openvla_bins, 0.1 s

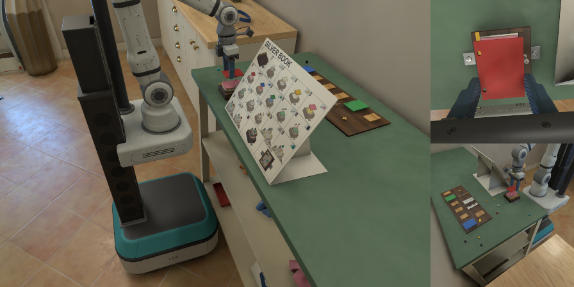R 55 -286 1203, 8 75 65, 31 60 -74, 55. Base. Camera 1506, -1 -77 -64

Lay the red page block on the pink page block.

128 128 128 128 128 128 107 128 128 128
